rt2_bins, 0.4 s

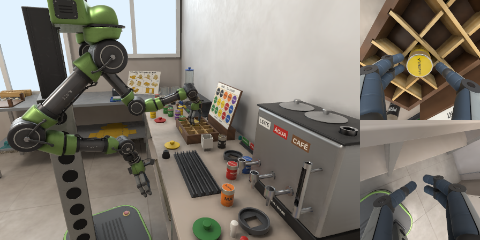R 175 -304 740, 14 -61 -78, -50 -72 48, 12, tips 0 -15 146, 12 14 147, -12 14 147. L 669 84 866, -1 1 -100, 92 38 0, 59, tips 0 39 145, 12 -38 147, -12 -37 147. Base. Camera -63 -1052 1358, 45 83 -34, 88 -47 0

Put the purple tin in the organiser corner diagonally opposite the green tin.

0 128 128 128 128 128 128 231 128 128 128 128 128 128 128 128 128 129 145 155 128 128 130 131 128 128 128 128 128 128 128 128 128 128 128 128
